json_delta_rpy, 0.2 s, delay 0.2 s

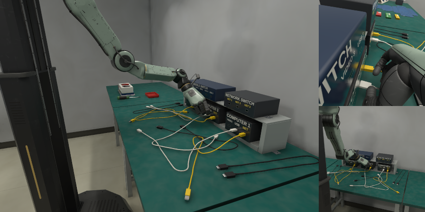R 715 100 863, 46 7 -89, 10 -99 -3, 15, tips 21 34 128, 23 84 130, 8 53 83, -13 51 74. Base. Camera 393 -837 1211, 6 95 -30, 100 -7 -2

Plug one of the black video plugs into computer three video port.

{"arm": {"position": {"x": -17.9, "y": -7.5, "z": 9.6}, "rotation": {"roll": 0.0, "pitch": 0.0, "yaw": 5.3}, "grip": 0.12}}
